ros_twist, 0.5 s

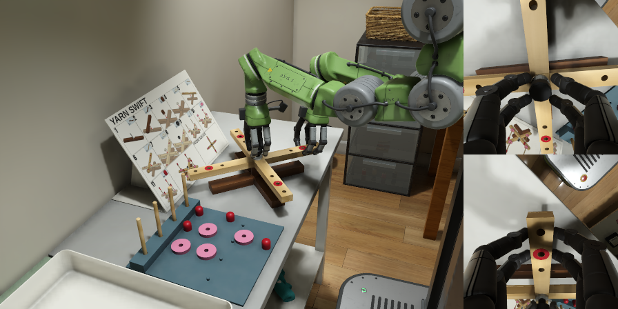R 367 -68 75, 15 13 -98, -65 76 0, 27, tips 19 -21 146, 18 22 146, -18 22 146, -18 -21 146. L 492 38 108, 0 0 -100, -56 83 0, 26, tips 18 21 147, 18 -21 147, -18 -21 147, -18 21 147. Base. Camera 143 1050 703, 34 -80 -49, -93 -36 -5

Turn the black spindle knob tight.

right_twist: {linear: {x: 0.000, y: 0.000, z: 0.000}, angular: {x: 0.00, y: 0.00, z: 0.00}}
right_gripper: {position: 0.012}
right_thumb: {thumb_x: 0.000, thumb_y: 0.000, thumb_z: 0.000}
right_index: {index_x: 0.000, index_y: 0.000, index_z: 0.000}
right_middle: {middle_x: 0.000, middle_y: 0.000, middle_z: 0.000}
right_ring: {ring_x: 0.000, ring_y: 0.000, ring_z: 0.000}
left_twist: {linear: {x: 0.002, y: 0.000, z: -0.001}, angular: {x: 0.01, y: 0.01, z: 1.94}}
left_gripper: {position: 0.026}
left_thumb: {thumb_x: 0.000, thumb_y: 0.000, thumb_z: 0.000}
left_index: {index_x: 0.000, index_y: 0.000, index_z: 0.000}
left_middle: {middle_x: 0.000, middle_y: 0.000, middle_z: 0.000}
left_ring: {ring_x: 0.000, ring_y: 0.000, ring_z: 0.000}
cmd_vel: {linear: {x: 0.000, y: 0.000}, angular: {z: 0.000}}
